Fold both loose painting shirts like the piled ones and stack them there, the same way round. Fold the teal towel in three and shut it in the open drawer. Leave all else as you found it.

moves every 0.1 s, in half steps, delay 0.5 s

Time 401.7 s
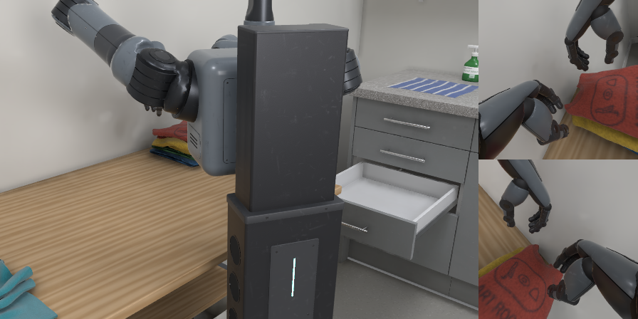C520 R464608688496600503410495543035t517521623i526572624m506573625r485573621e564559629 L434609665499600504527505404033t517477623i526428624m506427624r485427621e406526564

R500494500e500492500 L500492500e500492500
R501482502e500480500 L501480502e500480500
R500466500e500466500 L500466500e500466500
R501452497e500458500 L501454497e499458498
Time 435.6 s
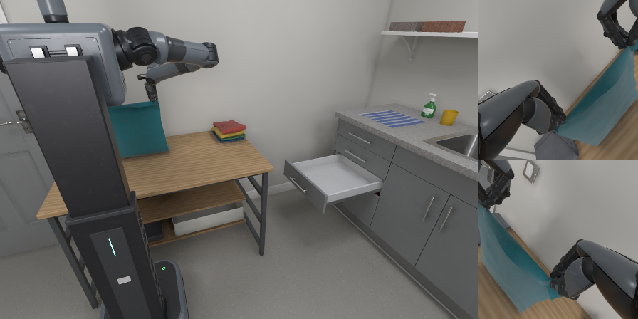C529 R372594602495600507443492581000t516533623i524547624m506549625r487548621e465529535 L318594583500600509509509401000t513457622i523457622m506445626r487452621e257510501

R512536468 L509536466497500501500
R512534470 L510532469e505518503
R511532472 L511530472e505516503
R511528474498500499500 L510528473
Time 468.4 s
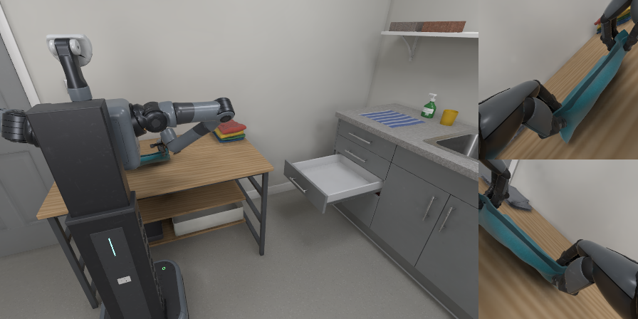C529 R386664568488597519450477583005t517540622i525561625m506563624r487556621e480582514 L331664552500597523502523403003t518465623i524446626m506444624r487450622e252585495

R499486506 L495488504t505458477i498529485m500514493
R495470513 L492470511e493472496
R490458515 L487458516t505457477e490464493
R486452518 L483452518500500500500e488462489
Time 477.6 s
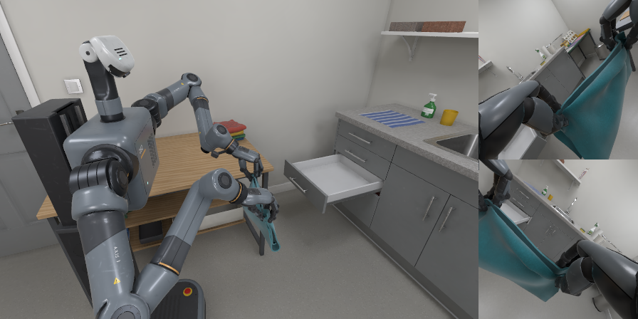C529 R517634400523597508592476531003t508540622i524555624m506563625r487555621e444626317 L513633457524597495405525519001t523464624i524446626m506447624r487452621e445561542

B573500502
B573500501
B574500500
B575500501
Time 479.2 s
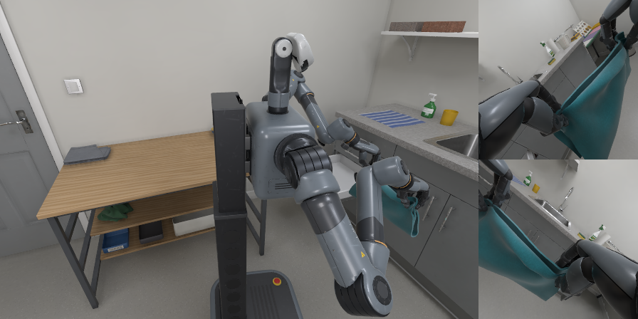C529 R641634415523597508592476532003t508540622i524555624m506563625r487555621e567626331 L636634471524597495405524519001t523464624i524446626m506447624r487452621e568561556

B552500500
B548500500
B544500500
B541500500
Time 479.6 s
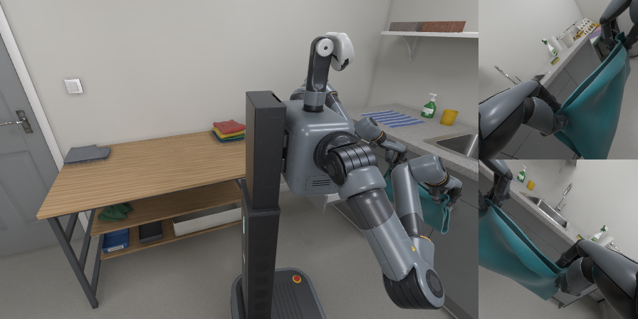C529 R669634418523597508592476532003t508540622i524555624m506563625r487555621e596626334 L665634475524597495405524519001t523464624i524446626m506447624r487452621e596561559

B536500500
B531500500
B527500500
B522500500
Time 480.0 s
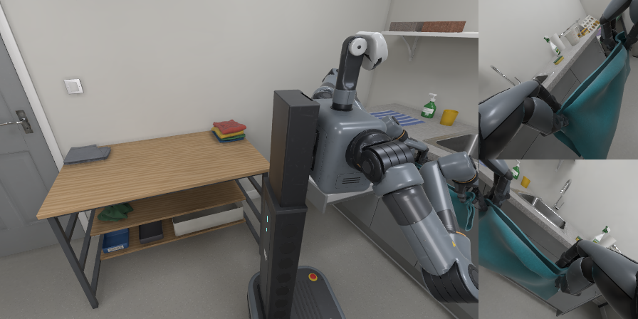C529 R695634421522597508592476532003t508540622i524555624m506563625r487555621e618626337 L691634478524597495405524519001t523464624i524446626m506447624r487452621e618561562

B518500501
B513500501
B508500500
B503500500
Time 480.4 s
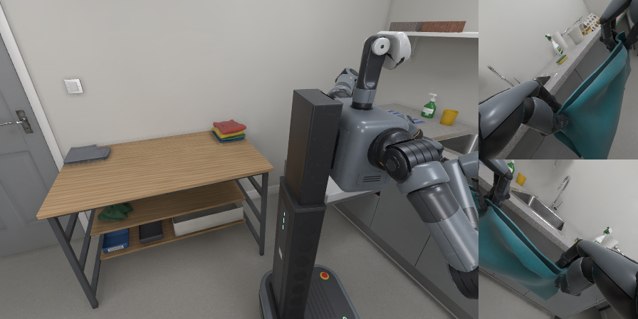C529 R711634423522597508592476532003t508540622i524555624m506563625r487555621e635626339 L707634480524597495405524519001t523464624i524446626m506447624r487452621e634561564

B501500504
B502500511
B505500520
B507500529
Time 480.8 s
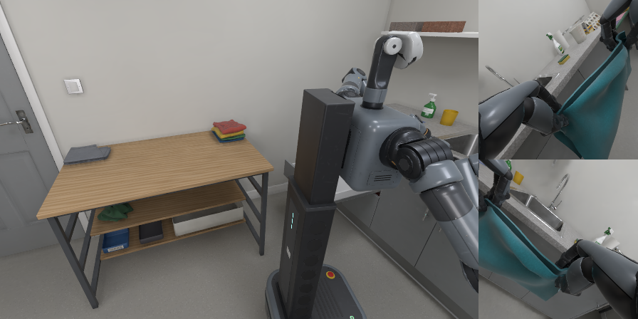C529 R719634424523597508592476532003t508540622i524555624m506563625r487555621e643626340 L715634481524597495405524519001t523464624i524446626m506447624r487452621e642561565

R504500502 B509500536
L500500504 B511500543
B513500549
R499500502 B514500555
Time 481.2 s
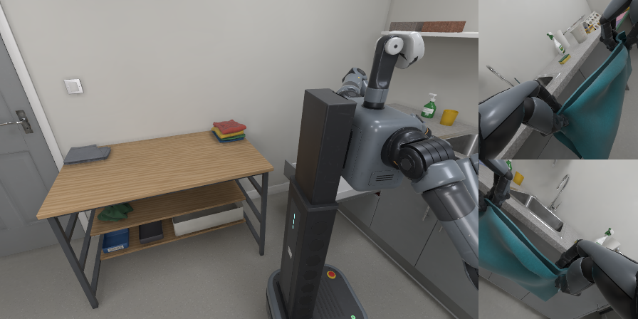C529 R720634425523597508591476533003t508540622i524555624m506563625r487555621e645626341 L715633482524597495405524518001t523464624i524446626m506447624r487452621e642561565

L500500504500498500500 B516501560
B517501566
Lt502457476 B518501570
B520501575
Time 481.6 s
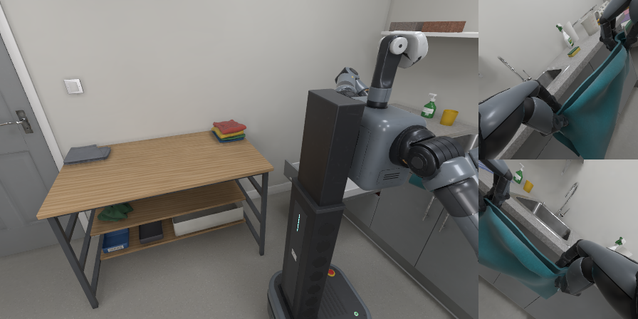C529 R726634439522597510587476542003t509540622i524555624m506563625r487555621e659626347 L715633495524597498403524508001t523465624i524446626m506447625r487452621e633561570

Ri498478489 B521501579
B521501582
B521502583
Li498530485 B522502586
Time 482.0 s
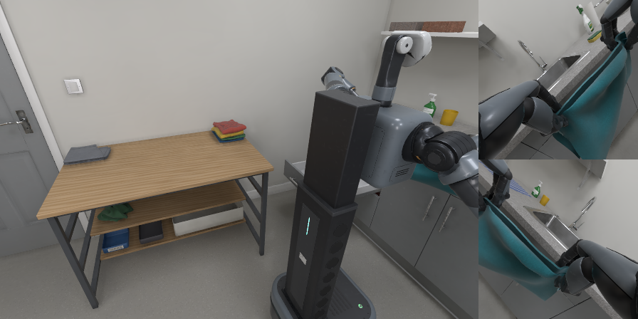C529 R731634464519597514579476557003t510540622i524556624m506563625r487554621e682626362 L710633517524597502404524490002t522465624i524446626m506447625r487452621e617561576

Rt511538478 B522502585
L497500501t503457476m500513493 B522502584
R500500500 B521502581
B521502579
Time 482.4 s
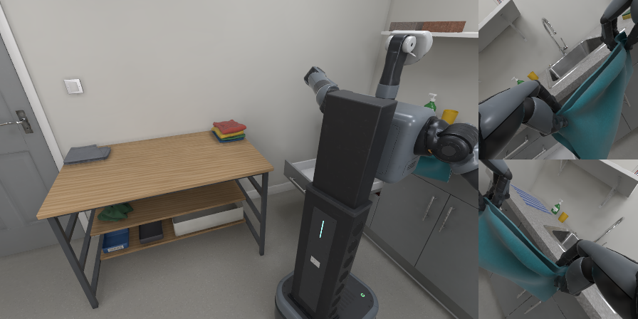C529 R731634497516597518564476573003t511540622i524556624m506563625r487553621e707626386 L699634544523597507409524468002t521465624i524446626m506447625r487452621e594561580

B520502577
Rm500486494 B519502574
B518502568
Rr500497499 B517501564
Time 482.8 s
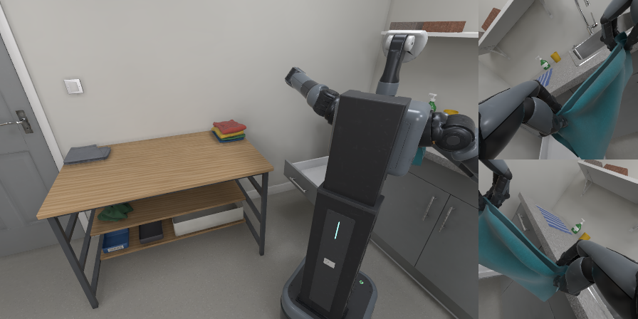C529 R723634532511597521543476587004t512540622i524557625m506563625r487552620e728626419 L679634569521597513420524446002t520465624i524446626m506446625r487452621e569561577

B516501558
B514501553
Rr500499500 B512501546
B511501540
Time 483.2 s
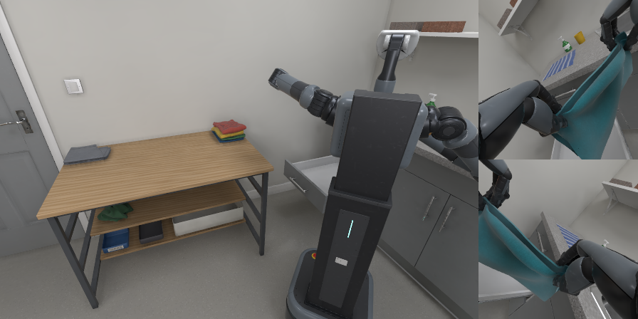C529 R709634558506597523524476594004t513540622i524557625m506563625r487551620e739626452 L659634585517597517433524430002t520465624i524446626m506446625r487452622e547561569

R502498496r500501500 L501498498 B509501532
B506501525
B504501517
R504500497r500498499 L501498498 B502501510
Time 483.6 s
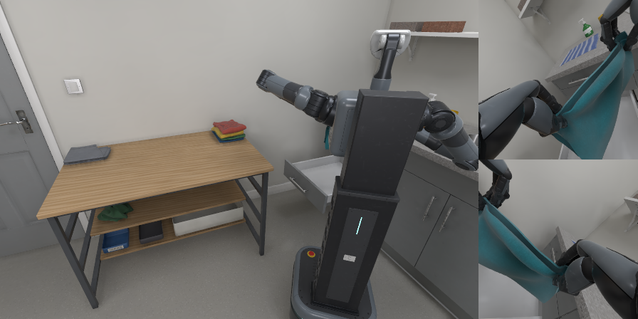C529 R693634579501597524505476597004t514540622i524558625m506563625r487550620e742626480 L638634597514597520447524419002t519465624i524446626m506446625r487451622e532561560

Rr500497499
hold
Rr500499500
hold
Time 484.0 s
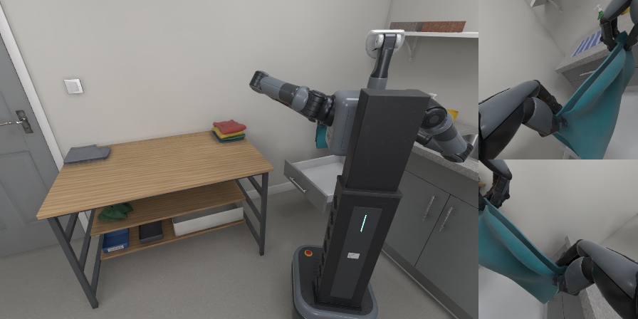C529 R680634591499597524494476597004t514540622i524558625m506563625r487551620e741626495 L624634602511597522458524413002t519465624i524446626m506446625r487451622e525561554

Rr500501500
hold
hold
Rr500498499 B500500500
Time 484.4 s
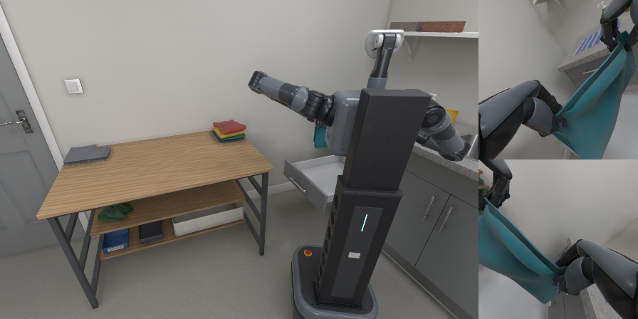C529 R679634592498597524492476597004t514540622i524558625m506562624r487550620e741626497 L622633602511597522459524412002t519465624i524446626m506446625r487451622e524561553

R500500500 L500500500
hold
hold
hold
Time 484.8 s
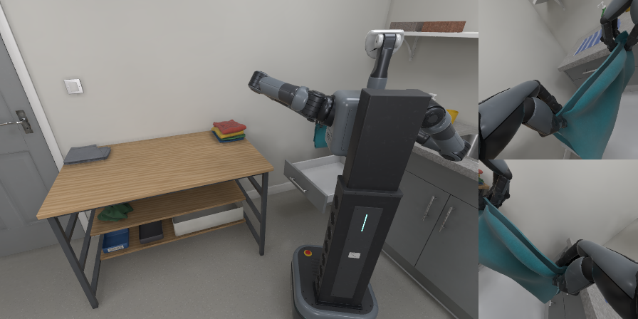C529 R679634592498597524492476597004t514540622i524558625m506563625r487551620e741626497 L622633602511597522459524412002t519465624i524446626m506446625r487451622e524561553

hold
hold
hold
hold
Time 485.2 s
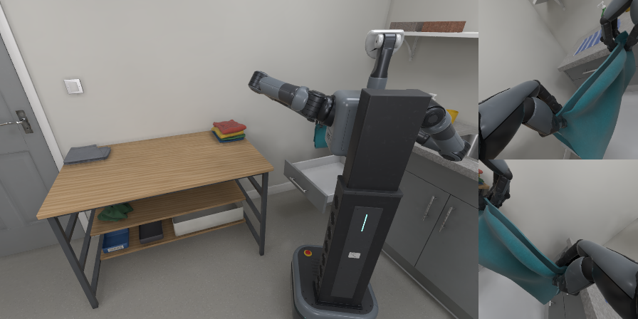C529 R679634592498597524492476597004t514540622i524558625m506562624r487550619e741626497 L622633602511597522459524412002t519465624i524446626m506446625r487451622e524561553

R505506516500498500500 L500508509500496500500
R507516533500494500500 L500516521500492500500
R510522546500492500500 L503524529500490500500
R511526551500492500500 L503526533500488500500t505457476
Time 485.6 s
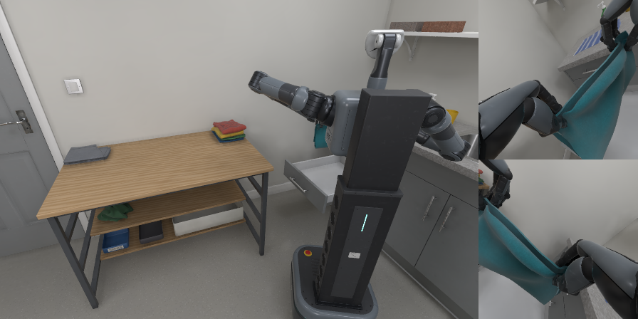C529 R679634592498597524492476597004t514540622i524558625m506562624r487550619e741626497 L622633602511597522459524412002t519465624i524446626m506446625r487451622e524561553

R512528554500490500500t508538478 L503530533500486500500
R513532557500490500500 L503534533502486501500
R513536561503490499500 L504538536501486503500
R513542566503490499500 L503544538499484502500e534520530
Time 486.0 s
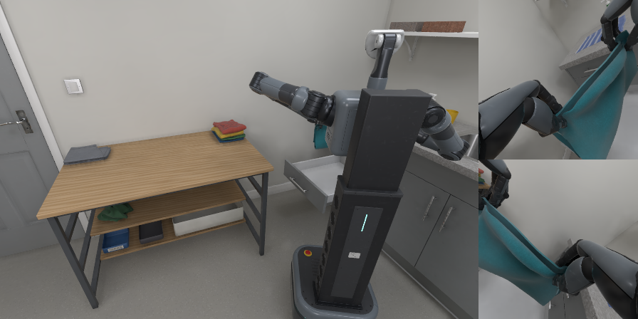C529 R679636597497597524490476597004t515540622i524558625m506562624r487550619e741626499 L622636604510597522462524411002t518465624i524446626m506446625r487451622e525562554

R513544566500488500500 L503546538500482500500
R513546566500488500500 L504548536502482501500
R510548562501488498500 L503550533501482503500
R508550561503488499500 L501554532499482502500
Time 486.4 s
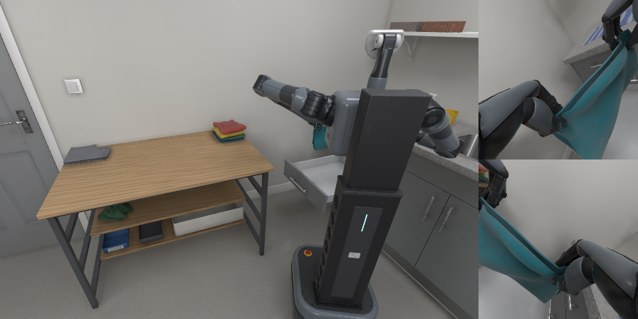C529 R681643609496597523483476596004t515540622i524558625m506562624r487550619e740626504 L623643612508597523471525407002t518465624i524447626m506446625r487451622e530567560

R508554561503490499500 L502556530500484500500e534536518
R507554558500492500500 L501556528502488501500e534536516
R506554553500494500500 L502558526502490501500e534538513
R505554550503494499500 L501558523500490500500e533540511
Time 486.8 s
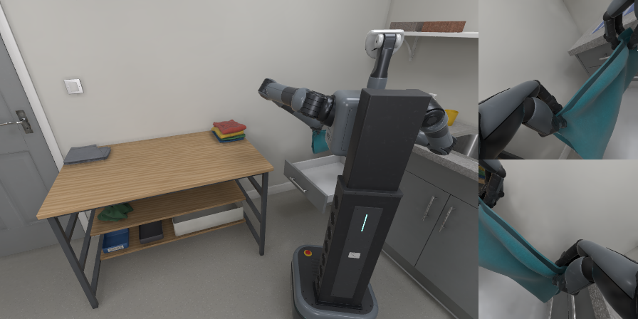C529 R683653623494597523475477594004t515541622i525559625m506562624r487549619e737626511 L625653620505597524483524405002t518465624i524447626m506446625r487450622e537573566

R503554545503494499500 L501556519500490500500e532540508
R502552542501494498500 L502554517500490500500e527536505
R503548538501494498500 L502550517500492500500
R501544532 L501548514499492502500
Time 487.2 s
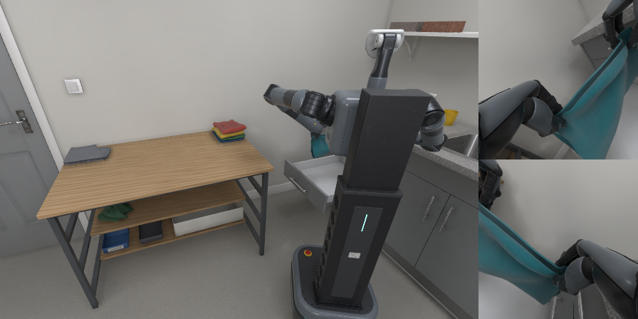C529 R683665635492597522468477592004t516541623i525559625m506562624r487549619e732625520 L626665626502597524492524403002t517465624i524447626m506446625r487450622e544581570

R499540527501496498500 L502542513501492503500
R501534523 L502536508502494501500
R501520514502498501500 L500522504500496500500
R502506505502498501500
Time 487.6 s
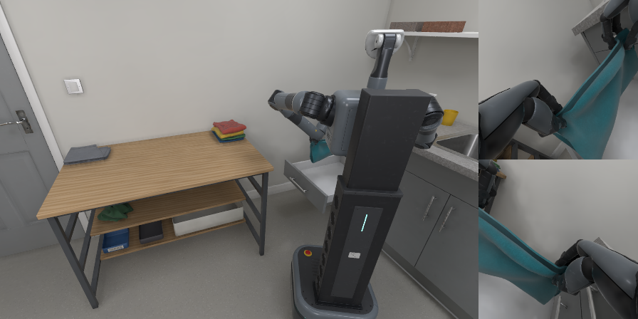C529 R682677645491597522464476590003t516541623i525559625m506562624r487549619e726626528 L627676631501597524499524403002t517465624i524447626m506445625r487450622e551589572

hold
hold
hold
R502500501 L498500499
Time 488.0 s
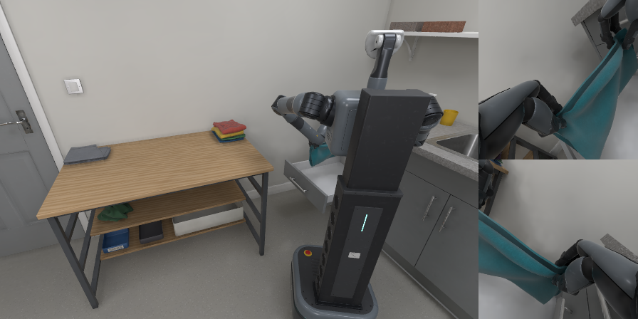C529 R682685650491597522462476590003t516541623i525559625m506562624r487549619e720625534 L628685633499597524503524403002t517465624i524447626m506445625r487450622e556596573

hold
hold
hold
hold
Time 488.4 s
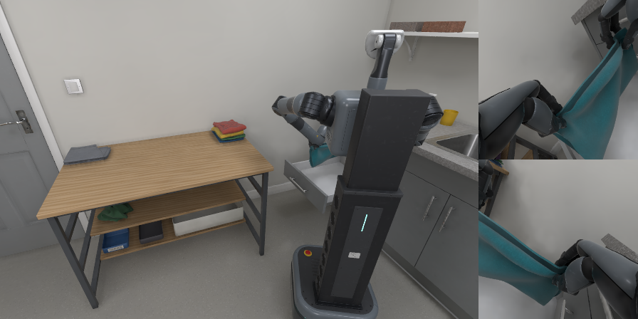C529 R682685650490597522462476589003t516541623i525559625m506562624r487549619e720625535 L627685633499597524504524403002t517465624i524447626m506445625r487450622e556596573

hold
hold
hold
hold
hold
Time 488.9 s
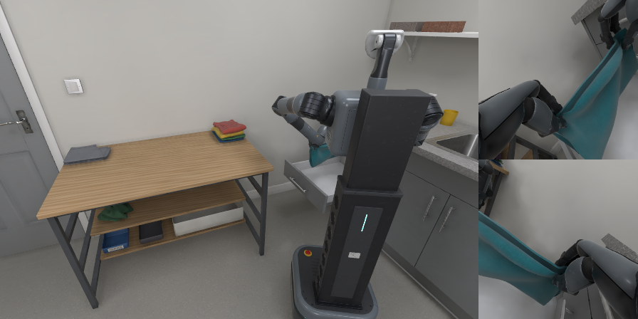C529 R682685650490597522462476589003t516541623i525559625m506562624r487549619e720625535 L627685633499597524504524403002t517465624i524447626m506445625r487450622e556596573

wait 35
R500504504501504498500 L496506503500498500500
R498510508501508498500 L494512506500496500500
R496514512500510500500 L495516509500496500500
R496516512500512500500 L495516509500494500500e512504502
R494514511501512498500 L494516508500494500500e512504502
R496514507501510498500 L494514506e507508499
L496508503500498500500
R499502502500502500500
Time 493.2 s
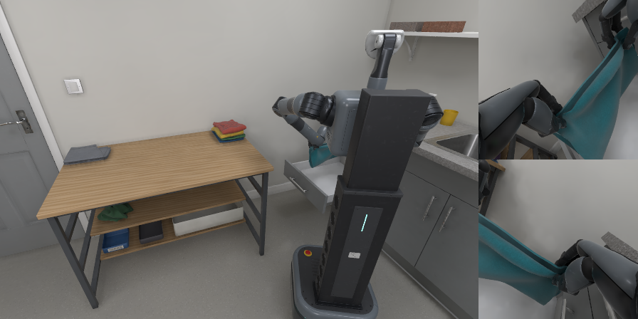C529 R681687651491597523465476591003t516541623i525559625m506562624r487549619e718626535 L627687634499597524505524403002t517465624i524447626m506445625r487450622e557598572

R502500501
hold
hold
R500502500 L499504497
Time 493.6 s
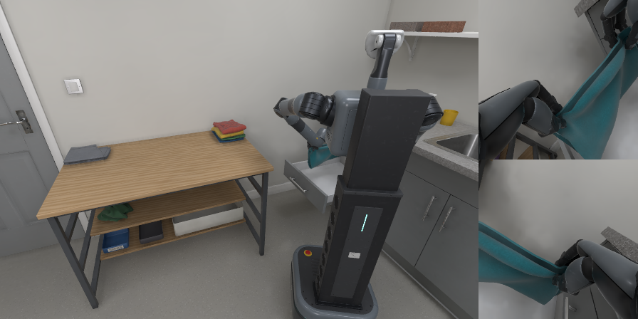C529 R680690653493597523472476593003t515540623i525558625m506562624r487549619e712629536 L626690636498597524508524403002t517465624i524447626m506445625r487450622e559599572

R500510500e504510500 L499514497e500514500
R501524498e504524500 L498528499e500526500
R503538499e503536499 L498540499e500538500
R502548501e497542501 L498548499e501546498
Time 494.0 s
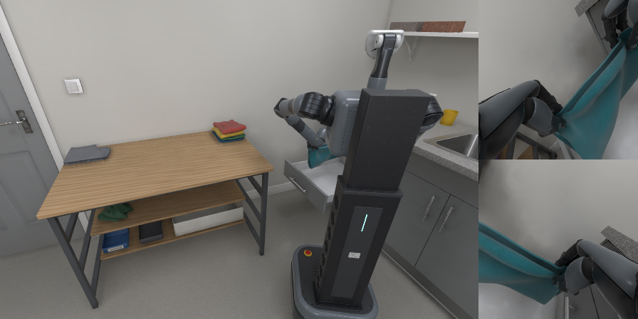C529 R680690653493597523473476593003t515540623i525558625m506562624r487549619e711629536 L626690636498597524509524403002t517465624i524447626m506445625r487450622e559599572

R502552501e497544501 L498552499e501550498
R502548501e500544500 L498548499e501546498
R500544500e500544500 L498546499e500546500
R500540500e501544498 L498542499e500544500
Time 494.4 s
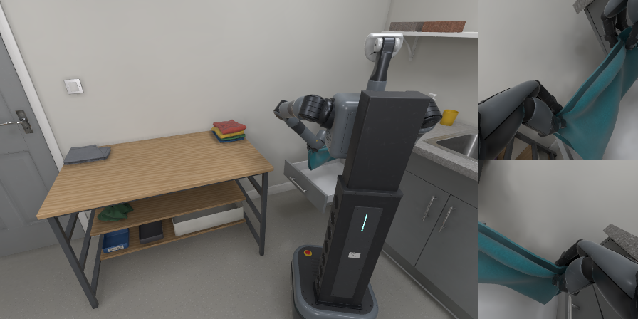C529 R680694653493597523473476593003t515540623i525558625m506562624r487549619e711631536 L626694636498597525509525403002t517465624i524447626m506445625r487450622e560602572

R502542501e501542498 L498542499e500544500
R502542501e500542500 L498544499e500544500
R500542500e501542498 L498544499e500544500
R501540498e503542499 L498540499e500542500
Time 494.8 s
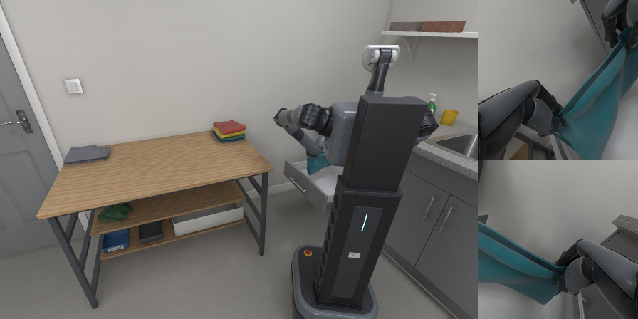C529 R680705653493597523473476593003t515540623i525558625m506562624r487549619e711641536 L626705636498597524509524403002t517465624i524447626m506445625r487450622e560613572

R501536498e503540499 L498538499e500538500
R502536501e503538499 L498536499e500538500
R502532501e504540500 L498532499e497534501
R502520501e507532499 L497520501e496524503
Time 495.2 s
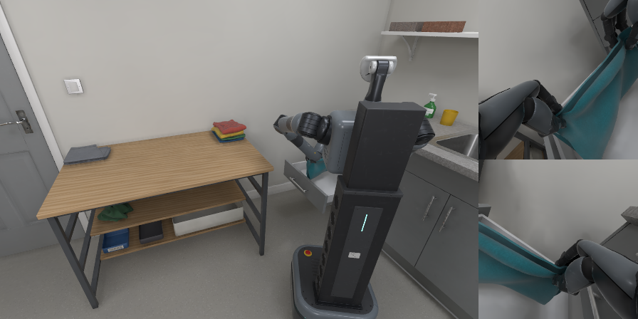C529 R680715653493597523473476593003t515540623i525558625m506562624r487549619e711651536 L626715636498597524509524403002t517465624i524447626m506445625r487450622e560623572

hold
hold
hold
hold
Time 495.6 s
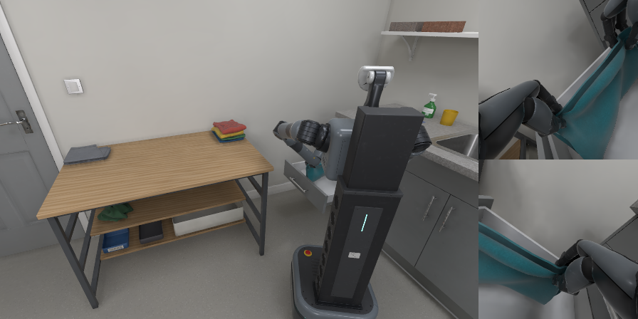C529 R680724653493597523473476593003t515540623i525558625m506562624r487549619e711660536 L626723636498597524509524403002t517465624i524447626m506445625r487450622e560631572

hold
hold
hold
hold
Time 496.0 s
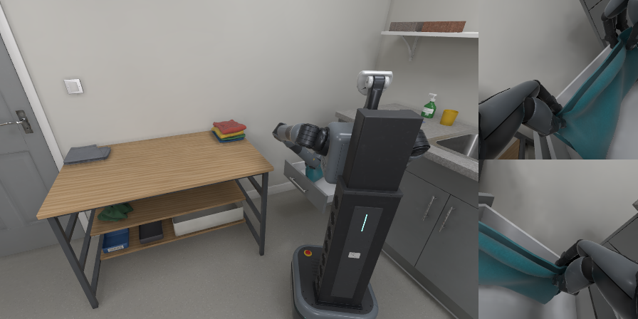C529 R680725653493597523473476593003t515540623i525558625m506562624r487549619e712664536 L626725636498597525509525403002t517465624i524447626m506445625r487450622e559634572

hold
R505500487 L503504486
R510502473 L508504472
R515506463 L511506463499500502500
R517506459 L513506459
R519510456 L513510455
R519510451 L515510451497498501500e510510498
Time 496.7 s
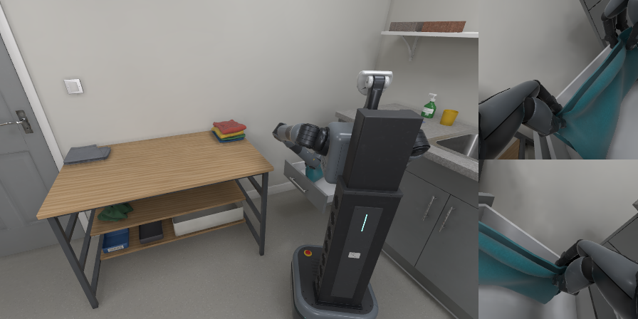C529 R680725653493597523473476593003t515540623i525558625m506562624r487549619e712664536 L626725636498597525509525403002t517465624i524447626m506445625r487450622e559634572

R518512449 L517514448e510510498
R520516450498498499500 L517516448497500501500e511514497
R519520451496498498500 L516520449496500500500e509516496
R517522455496500498500 L513520455
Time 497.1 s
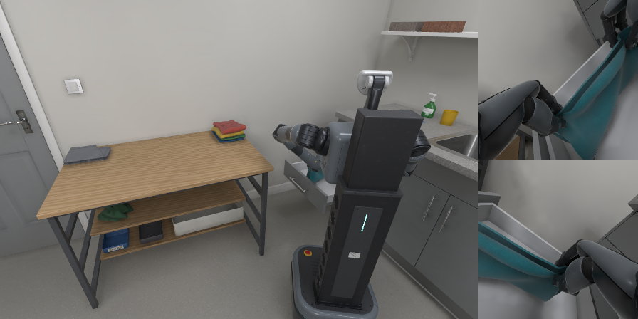C529 R683726645493597523473476593003t515540623i525558625m506562624r487549619e716667529 L629726628498597524508524403002t517465624i524447626m506445625r487450622e559636572

R517526459496500498500 L511524458496500500500
R516524466496500498500 L511526463496500500500
R513524471496500500500 L510526469
R510522476496500500500 L506524476497500501500
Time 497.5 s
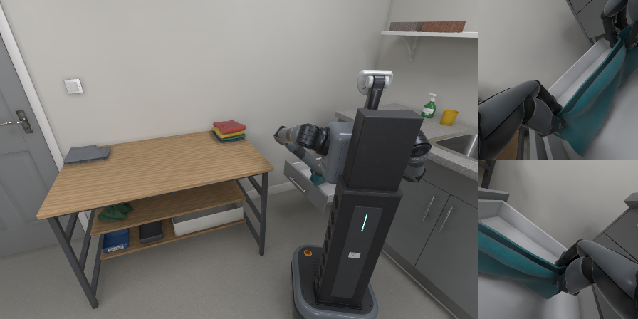C529 R686729636493597523473476593003t515540623i525558625m506562624r487549619e722669519 L633729618497597523509523403002t517465624i524447626m506445625r487450622e561639571

R507514488 L502514488
hold
L499502497
hold
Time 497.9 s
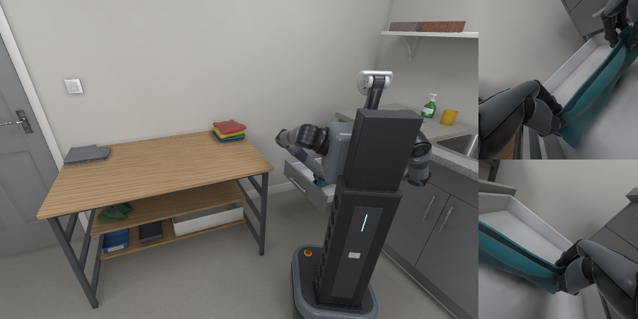C529 R690735626494598520473479594004t515540623i525558625m506562624r487549619e725671512 L636735609498598520509520402002t517465624i524447626m506445625r487450622e563643570

hold
R504500497 L496502498
R506510489499500497500 L501510489497498501500
R509522480496500498500 L505522478496498500500e512510495
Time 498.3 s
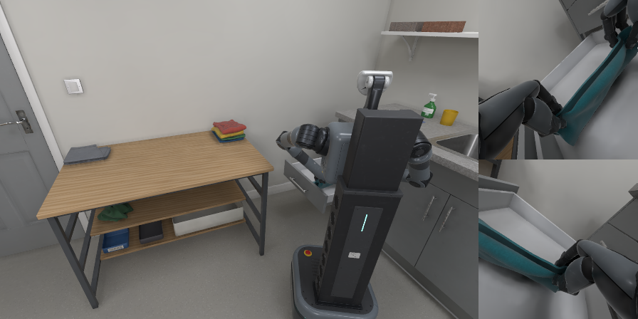C529 R691737624494598519473480594004t515540623i525558625m506562624r487549619e726671510 L637737607498598519509519402002t517465624i524447626m506445625r487450622e565646569

R511532474 L506534472496500500500e515516492
R512538473496500498500 L508540472496500500500e517522489
R511546474495500497500 L508546472495500502500e516528486
R511546479495498497500 L506546476493500501500e516526486
R508542484494498499500 L503544481494500499500e514522487
